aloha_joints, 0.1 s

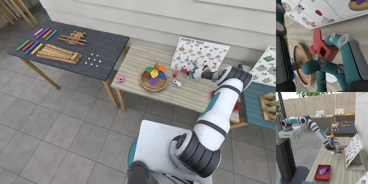R joints 24 77 64 -106 -54 -93, 772 -102 793, 50 63 -59, -77 1 -64, 85, tips 0 -107 139, 23 -8 147, -12 -17 93, -15 19 147, -97 -32 140. Torso joints 721. Camera 8 199 1649, 47 11 -88, 23 -97 0
[0.418, 1.338, 1.113, -1.849, -0.945, -1.628, 0.54, 0.000, -0.107, 0.139, 0.023, -0.008, 0.147, -0.012, -0.017, 0.093, -0.015, 0.019, 0.147, -0.097, -0.032, 0.140, 0.721]

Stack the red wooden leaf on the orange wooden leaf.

[0.366, 1.163, 1.305, -1.872, -0.834, -1.498, 0.45, 0.000, -0.106, 0.139, 0.008, 0.001, 0.139, -0.012, -0.017, 0.093, -0.002, 0.009, 0.139, -0.097, -0.032, 0.140, 0.721]
